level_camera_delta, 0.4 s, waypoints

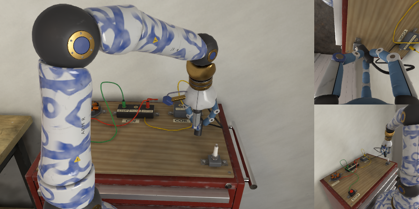R 122 466 644, 8 98 20, 30 -22 93, 18, tips 0 -15 145, 16 7 146, -17 8 146. Base. Camera 620, 0 53 85, 100 0 0

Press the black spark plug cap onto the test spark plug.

R542499490533502491485t500506497i483495491m518494491 B500500500
